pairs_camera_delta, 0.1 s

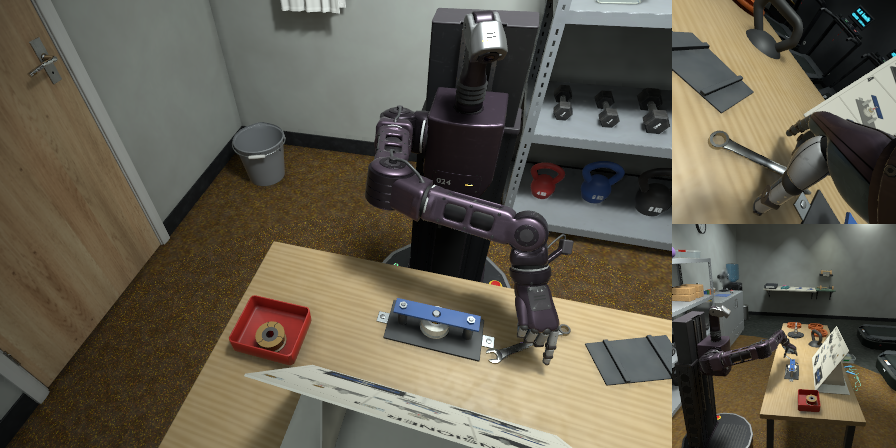R 359 202 803, 8 70 71, 12 70 -70, 60, tips 13 -10 103, 13 88 104, 5 37 63, -8 34 55, -18 33 50. Base. Camera 771, -8 -70 -71

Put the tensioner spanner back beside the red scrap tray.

position x=+0 y=+0 z=+0 rotation rx=+0.0 ry=-0.3 rz=-0.4 grip=-1 thumb thumb_x=+0 thumb_y=+2 thumb_z=+1 index index_x=-1 index_y=-1 index_z=+1 middle middle_x=+0 middle_y=+0 middle_z=+0 ring ring_x=+0 ring_y=+0 ring_z=+0 little little_x=+0 little_y=+0 little_z=+0 | base forward=+0 left=+0 turn_left=+0.0
